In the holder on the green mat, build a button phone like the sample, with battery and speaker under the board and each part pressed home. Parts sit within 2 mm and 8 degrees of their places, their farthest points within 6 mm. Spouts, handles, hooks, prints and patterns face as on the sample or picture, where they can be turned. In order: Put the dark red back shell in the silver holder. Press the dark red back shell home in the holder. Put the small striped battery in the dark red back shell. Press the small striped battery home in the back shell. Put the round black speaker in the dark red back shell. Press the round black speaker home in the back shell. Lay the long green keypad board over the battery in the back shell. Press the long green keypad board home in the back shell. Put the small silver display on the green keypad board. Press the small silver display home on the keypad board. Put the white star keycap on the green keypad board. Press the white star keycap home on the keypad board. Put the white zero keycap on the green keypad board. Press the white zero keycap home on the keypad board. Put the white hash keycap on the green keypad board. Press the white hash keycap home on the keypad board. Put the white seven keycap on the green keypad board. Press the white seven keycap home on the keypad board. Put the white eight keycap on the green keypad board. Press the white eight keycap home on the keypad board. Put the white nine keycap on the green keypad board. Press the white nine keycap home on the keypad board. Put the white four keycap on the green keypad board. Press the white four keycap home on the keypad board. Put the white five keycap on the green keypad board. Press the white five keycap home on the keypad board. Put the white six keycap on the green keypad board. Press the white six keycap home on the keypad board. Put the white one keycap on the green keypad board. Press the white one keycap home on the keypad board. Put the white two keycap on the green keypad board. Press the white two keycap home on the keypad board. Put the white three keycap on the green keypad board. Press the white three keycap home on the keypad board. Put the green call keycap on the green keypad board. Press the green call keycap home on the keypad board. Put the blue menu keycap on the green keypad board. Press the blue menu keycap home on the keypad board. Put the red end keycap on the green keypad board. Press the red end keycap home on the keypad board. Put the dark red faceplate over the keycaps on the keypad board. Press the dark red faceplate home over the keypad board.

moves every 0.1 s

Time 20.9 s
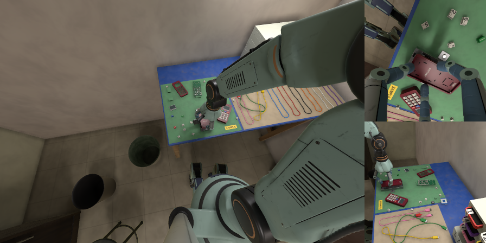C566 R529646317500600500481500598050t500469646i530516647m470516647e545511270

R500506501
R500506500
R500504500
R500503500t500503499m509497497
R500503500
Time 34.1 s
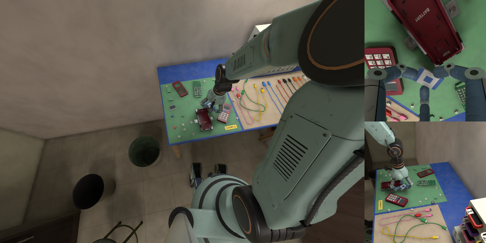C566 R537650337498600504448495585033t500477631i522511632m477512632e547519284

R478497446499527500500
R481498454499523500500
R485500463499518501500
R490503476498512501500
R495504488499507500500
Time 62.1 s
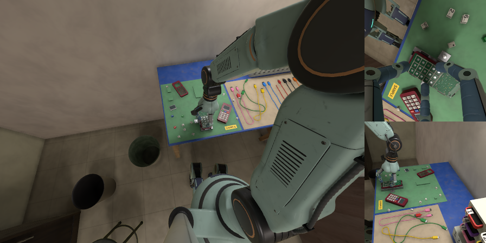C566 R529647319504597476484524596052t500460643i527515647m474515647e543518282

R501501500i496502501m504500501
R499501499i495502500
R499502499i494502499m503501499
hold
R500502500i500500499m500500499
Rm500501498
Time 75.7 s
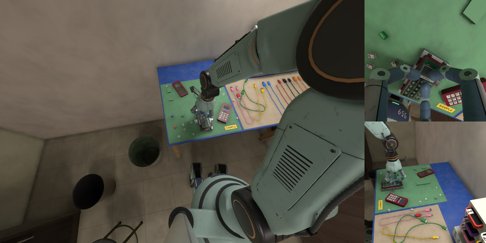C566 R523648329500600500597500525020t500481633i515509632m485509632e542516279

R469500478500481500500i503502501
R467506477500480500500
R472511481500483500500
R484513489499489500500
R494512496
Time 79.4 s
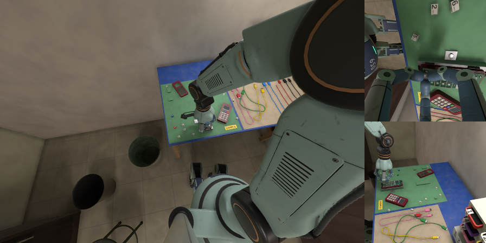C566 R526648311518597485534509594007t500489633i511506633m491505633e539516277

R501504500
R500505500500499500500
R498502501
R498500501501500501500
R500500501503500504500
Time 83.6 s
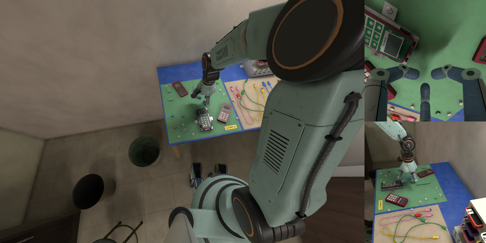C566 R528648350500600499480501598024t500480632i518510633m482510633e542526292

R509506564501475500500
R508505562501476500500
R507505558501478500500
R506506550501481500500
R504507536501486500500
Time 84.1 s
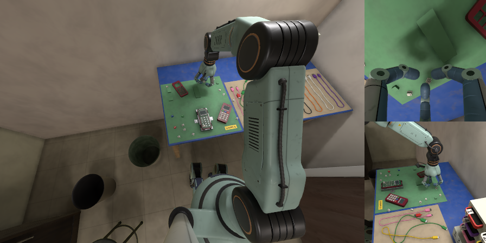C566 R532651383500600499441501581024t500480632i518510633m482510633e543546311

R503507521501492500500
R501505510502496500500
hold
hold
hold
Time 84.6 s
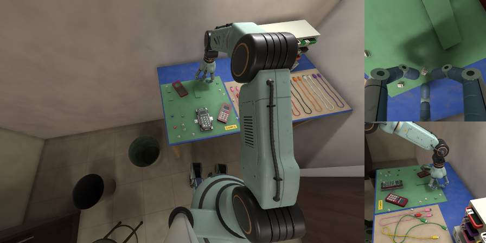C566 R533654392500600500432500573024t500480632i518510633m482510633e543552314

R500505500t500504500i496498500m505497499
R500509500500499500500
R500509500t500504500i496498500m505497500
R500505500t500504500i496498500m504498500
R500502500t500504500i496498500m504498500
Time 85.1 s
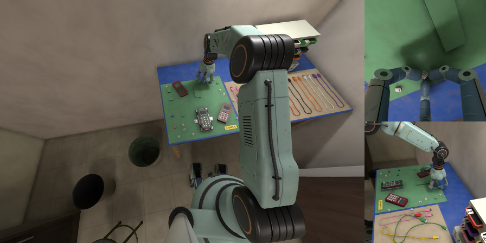C566 R533657392500600500431500573013t500485632i513508633m488507633e543554315

Rt500504500i496497500m504497500
Rt500504500i496497500m504497500
Rt500504500i496497500m504497500
Rt500501499i498499498m502499498
Rt500501498i497498497m503499497
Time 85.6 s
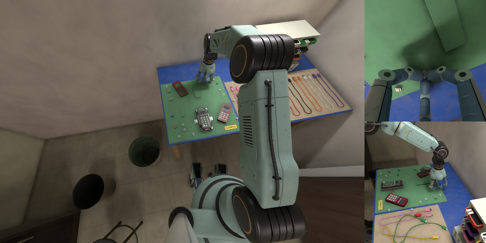C566 R533656392500600500431500573006t500488634i510506634m491505634e543554315

R500500500t500502497i496498496m504498496
R500493499499501500500t500504497i494497495m506497495
R500486494498503500500i493497495m507497495
R499484476497507500500
R498485457496510500500
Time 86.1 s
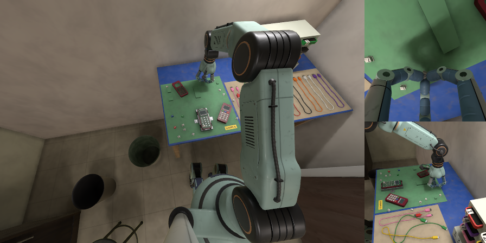C566 R533652387500600498435502576007t500488633i510506633m491505633e543549312

R497489444495512500500
R497494438494513500500
R498496435494513500500
R498497436494512501500
R497497435494512501500
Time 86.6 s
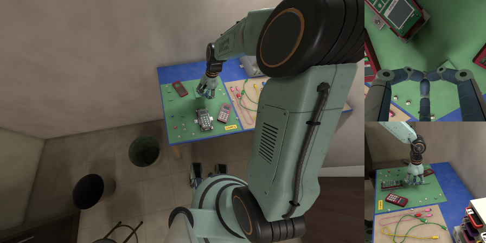C566 R531648354498599489454509589007t500488633i510506633m491505633e544529296

R497497435494512501500
R498497437494512502500
R498497439494512502500
R498498446495511502500
R498500456496509502500
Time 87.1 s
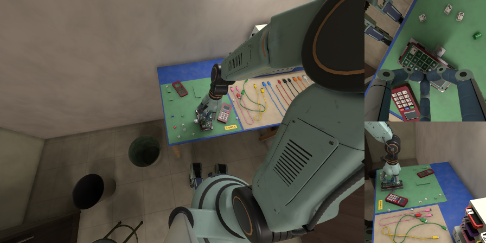C566 R530647321492598482474516595007t500488633i510506633m491505633e546516280

R499503471497506501500
R500504485497503500500
R500503494
hold
hold
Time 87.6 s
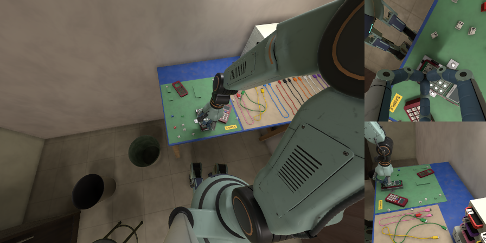C566 R530648312490597479480519596007t500488633i510506633m491505633e546515277

hold
R500503501
R501506502
R501504503
R502501503501500500500
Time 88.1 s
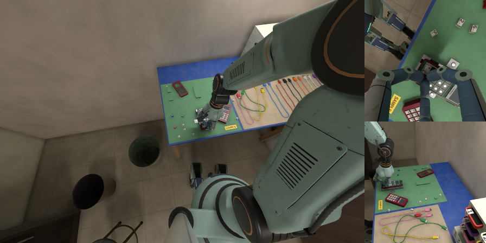C566 R530649313490597479480519596007t500488633i510506633m491505633e546516278

R501500501503500499500
R500501500505500498500
R500501500504500498500
hold
hold
hold
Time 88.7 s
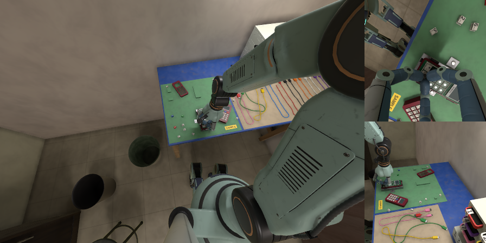C566 R530649313492598484480514597007t500488633i510506633m491505633e546515277

hold
R500500501t500503498i497498498m503499498
Rt500499500i499500500m501500500
Rt500498500i502501500m498501500
Rt500496500i504502500m496502500
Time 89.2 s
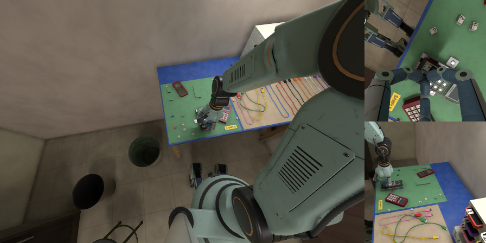C566 R530649313492598484480514597007t500487633i510506633m491505633e546515277

Rt500496500i505503500m494503500
Ri503502500
Rt500499500
Rm499501500
R500498500503500499500
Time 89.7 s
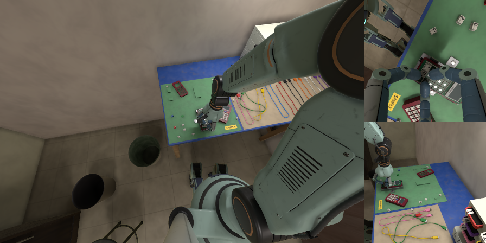C566 R530649313493599485480514597018t500483633i515508633m485508633e546515276

R499496500507500497500
R497496501509500495500
R495498505510500494500
R495501507508500496500
R497504504504500498500
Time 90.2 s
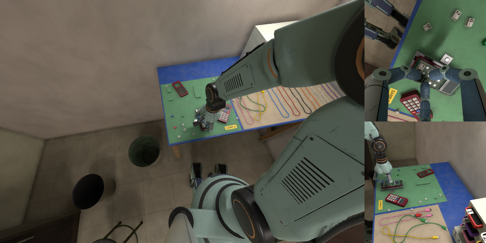C566 R529648315500600499480501598018t500483633i515508633m485508633e545512272

R500507502
R500509500
R500508500
hold
Rt500497505
Rt500496506
Rt500495507
hold
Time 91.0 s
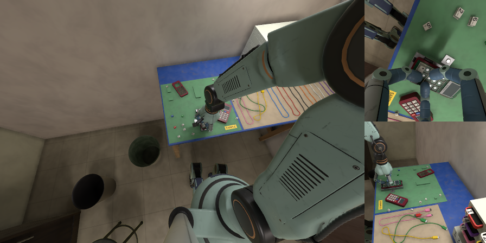C566 R529650316501600500481501598016t500485629i515508633m485508633e544513274

Rt500494508
Rt500494508
R500503501t500490509i503502500m497502500
R500496501t500488509
R501490502t500488508
R504489503500497500500t500491505
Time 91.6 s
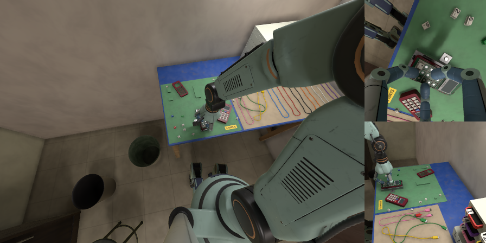C566 R529648316501600500481500598026t500476637i517510633m483510633e545512271

R511491509500491500500t500499499
R523496520500482500500t500505495
R534501530500475500500t500506495
R540504535500470500500
R543506537500467500500
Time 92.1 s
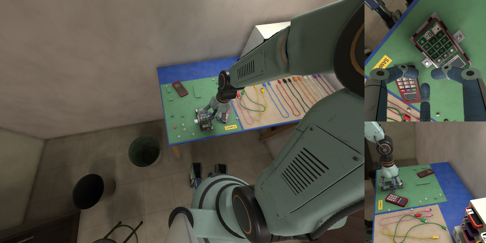C566 R543646328500600499447500585025t500479633i518510633m482510633e549514276

R545507538501466500500t500501499
R544508537501467499500
R543507537501467499500
R541507535500468499500
R534507530500473499500
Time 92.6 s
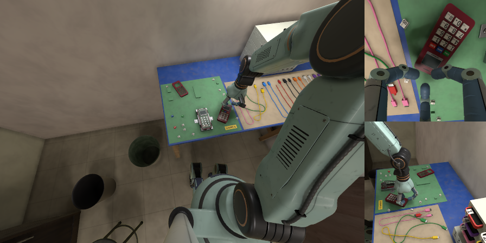C566 R566650348500600499407500538024t500480632i518510633m482510633e557524290

R526507523501479499500
R516507514501488499500
R507506507501494500500
R503504502
hold
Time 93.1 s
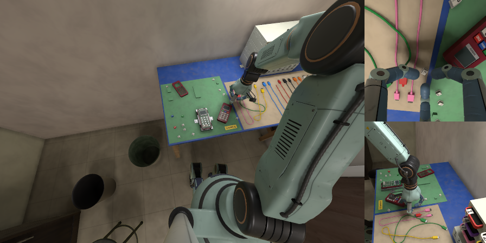C566 R574654355500600500401500516024t500480632i518510633m482510633e561529295

hold
hold
R499504500t500505500i495497500m504498500
R499508500500501500500
R500508500i495497500m504498500
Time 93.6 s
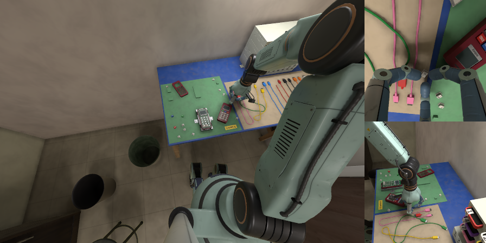C566 R574656355500600500402500517016t500484632i514508633m485508633e561530296

R500505500t500504500i495497500m505497500
R500502500t500504500i495497500
Rt500504500i495497499m505497500
Rt500504500i495497499m505497500
Rt500500499i499499499m501499499
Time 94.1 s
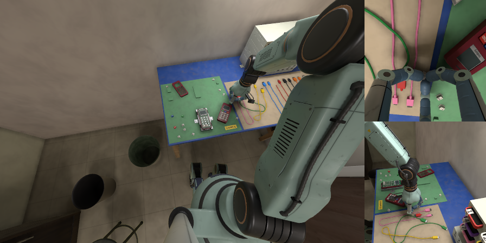C566 R574656355500600500402500517006t500488634i509505634m490506634e561530297

Rt500502498i497498497m503498497
hold
R500499500t500503498i496498497m504498497
R499493499499503499500t500505497i494497496m506497495
R497487496499507499500m507496495
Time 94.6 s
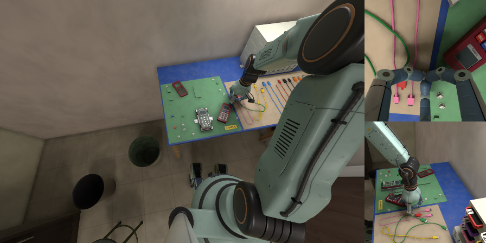C566 R574655355500600500402501519007t500488633i509505633m490506633e561530296

R486484486497516498500
R474485474496525497500
R464489465495530497500
R461493461494531498500
R459496459493533500500
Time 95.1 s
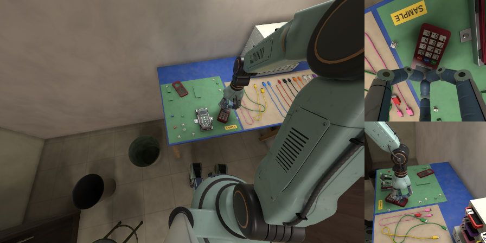C566 R557648338503599490424508565007t500488633i509505633m490506633e554521287

R459497458493533500500
R460496458493532501500
R462496460493531502500
R466498465494528502500
R472500472495522502500
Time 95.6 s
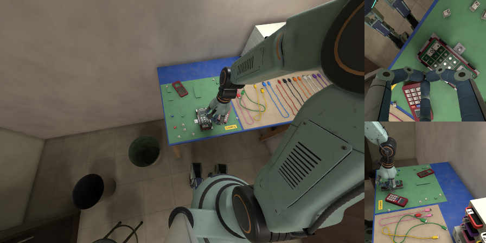C566 R537647317494598481470517594007t500488633i509505633m490506633e548516278

R482503482497515502500
R491505491498508502500
R496503496
R499501499
R500500500500500500500
hold
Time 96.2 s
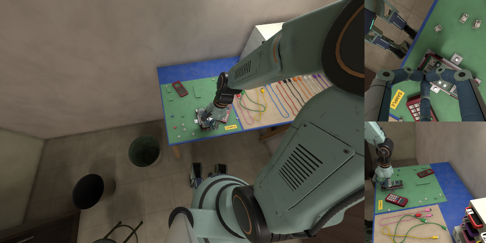C566 R533648313490597479480519596007t500488633i509505633m490506633e548515277

hold
R499503501
R499505501
R500504502
R502501503
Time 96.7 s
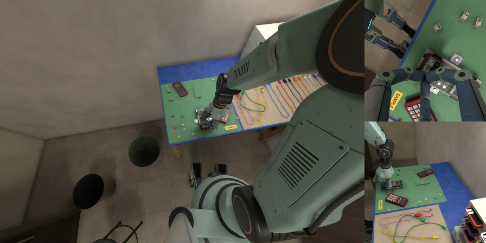C566 R533649313490597479480519596007t500488633i509505633m490506633e547516278

R501500501503500499500
R500501501506500497500
hold
R500500501
hold
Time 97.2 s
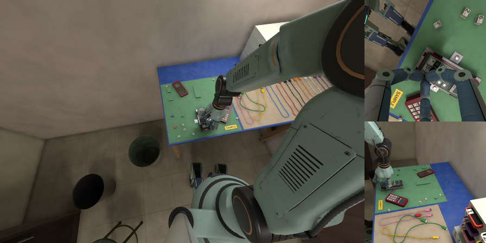C566 R534649314493598484480514597007t500487633i509505633m490506633e547515277

hold
Rt500503498i497498498m503498497
Rt500499500i499500500m501500500
Rt500498500i502501500m498501500
R500500500t500496500i504502500m496502500
Rt500495500i505503500m495503500
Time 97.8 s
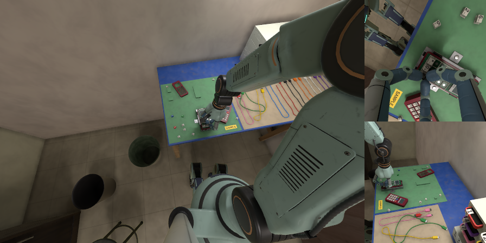C566 R534649314493598484480514597010t500485633i510505633m489506633e547515277

Rt500498500i505503500
Ri503502500
hold
R500498500503500499500
R499496500507500497500
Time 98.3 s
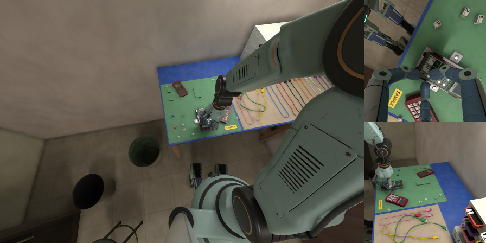C566 R534649314493599486480513597018t500483633i515508633m485508633e547514275

R498496502509500495500
R496498505510500494500
R496501507508500496500
R498504504
R500507502
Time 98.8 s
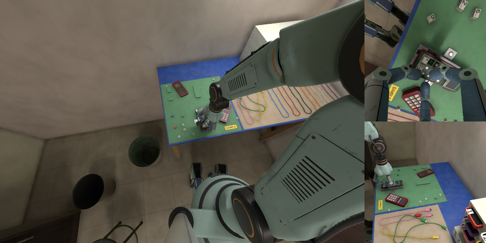C566 R532649316500600500480500598018t500483633i515508633m485508633e546512272

R500509501
R500508500
R500507500t500497503
Rt500495505
Rt500494507
hold
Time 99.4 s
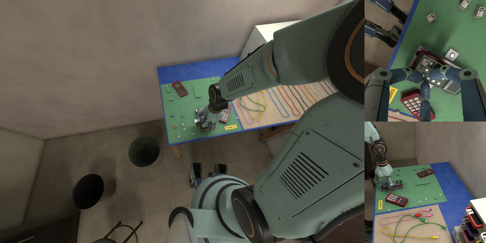C566 R532651317500600499480501598015t500487628i515508633m485508633e545513274

R500501501t500489508i503502500m497502500
R500493501501500500500t500488509
R501488502501501500500t500488508m498501500
R503488505t500492504
R508491517500503500500t500502498
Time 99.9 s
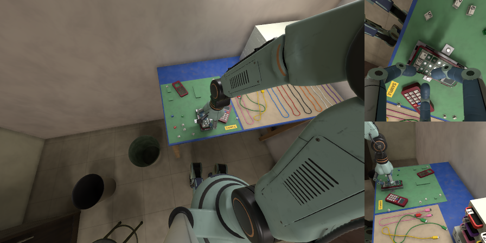C566 R533646319500600500482500598029t500473637i518510633m483510633e546512270

R514497533500506500500t500506496
R519502546500508500500t500506496
R522505553500510500500
R523507556500510500500i499500500
R524507556501510499500
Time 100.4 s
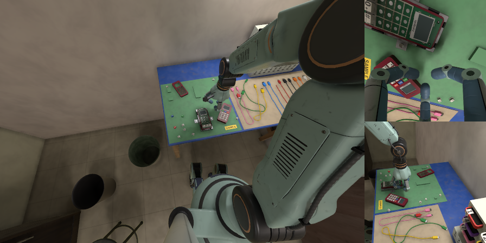C566 R544648345500600499499501600024t500480633i518510633m483510633e549520285

R524507556501510499500
R523507556501510500500
R521507550501509500500
R517507541501508500500
R512507531501506500500
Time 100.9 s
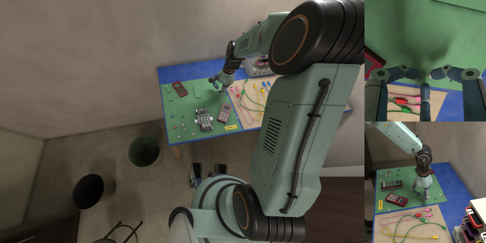C566 R554651370500600499514501599024t500480633i517510633m483510633e553535302

R507507517501503499500
R503506508
R501503503501501500500
hold
R500500499500500500500
hold
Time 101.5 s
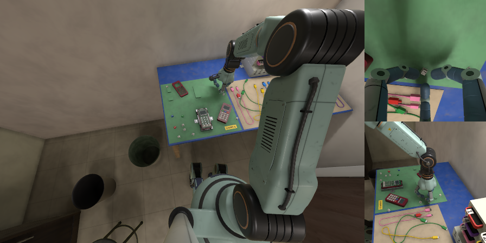C566 R556654375500600500518500598024t500480633i517510633m483510633e554539305

R499502500t500505500i496497500m505498500
R500506500
R500508500t500505500i495497500m505497500
R500506500t500504500i495497500m504497500
R500504500t500504500i495497500m504497500
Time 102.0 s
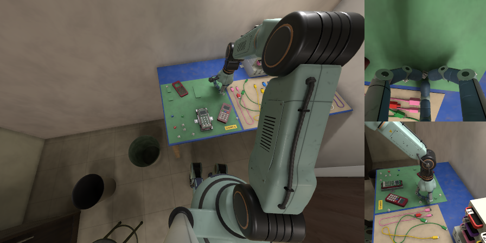C566 R556656375500600500518500598011t500486633i512507633m488507633e554540306

Rt500504500i495497500m505497500
R500500500t500505500i495497500m505497500
Rt500501499i497499498m503499498
Rt500502497i497498496m503498496
hold
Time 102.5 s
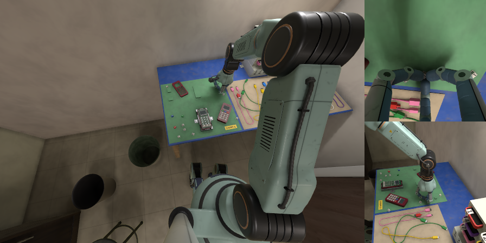C566 R556657375500600500518500598007t500488633i509505633m490506634e554540306

Rt500502498
R499497498t500504497i495497496m505497496
R497492494500499500500i494497495m506496495
R491489483499497502500
R482489466497494503500
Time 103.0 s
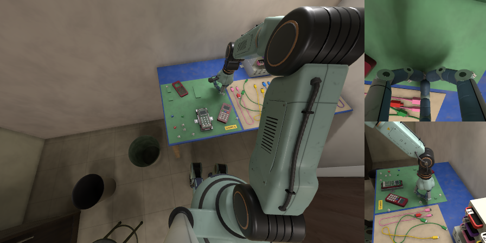C566 R554654371499600499516501599007t500488633i509505632m490506633e553537304

R476490453496492504500t500505497
R472492446495490504500
R471493444494490504500
R471493444494490504500
R471493443494489504500
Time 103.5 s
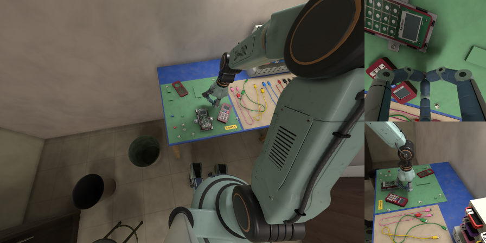C566 R540649343493599491498509600007t500488633i509505632m490506633e549523289

R470494443494489504500
R472495448494491504500
R477496456494492503500
R483499468495494502500
R490503480497497502500
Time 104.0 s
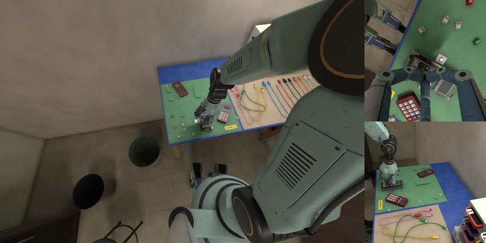C566 R528647318491598481482517597007t500488633i509505632m490506633e545516278

R495504490
R498502497499499500500
hold
hold
hold
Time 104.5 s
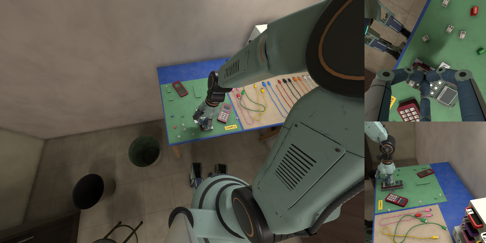C566 R525648314490597479480519596007t500488633i509505632m490506633e545516278

R500503501
R500505501
R501504502
R502502503501500500500
R501501501503500499500
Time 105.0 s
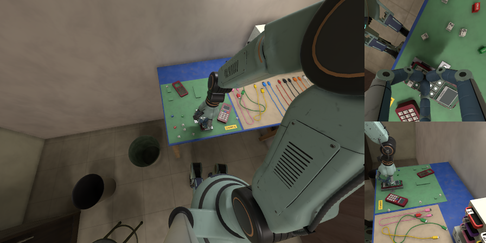C566 R526649315491598480480518596007t500488633i510505632m490505632e545517280

R500500500505500498500
R500500501504500498500
R500500501t500505497i495497497m505497497
hold
Rt500505496i494496496m506497496
